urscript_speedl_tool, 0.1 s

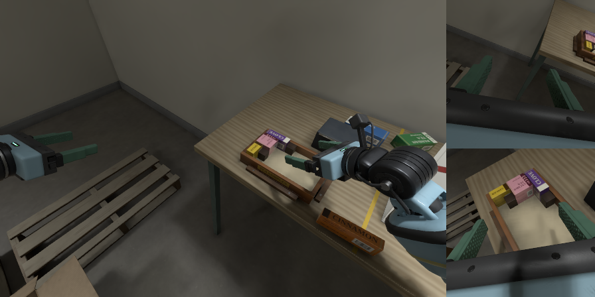R 220 389 364, -39 55 74, 89 0 46, 106. L -333 326 334, 44 44 79, 88 -1 -48, 81. Base. Head 0 46. Camera 528, 0 72 70, 100 0 0

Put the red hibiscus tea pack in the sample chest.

speedl(in_tool([-0.018, -0.018, -0.039, -0.11, 0.00, 0.07]), a=5) # right
rq_move(9) # right
speedl(in_tool([0.000, 0.000, 0.000, 0.00, 0.00, 0.00]), a=5) # left
rq_move(68) # left
set_base([0.000, 0.000, 0.00])
set_head([0.00, 0.00])
